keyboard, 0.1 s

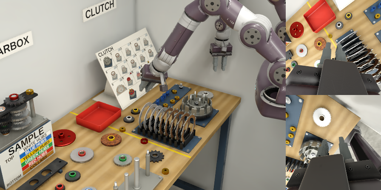R 368 842 1735, 0 100 0, 99 0 13, 30. L 7 781 1424, -38 84 40, 92 30 24, 16. Base. Camera 1019, 0 50 87, 100 0 0

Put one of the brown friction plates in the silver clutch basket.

L> d16 f18 s14 i1 e7 l2
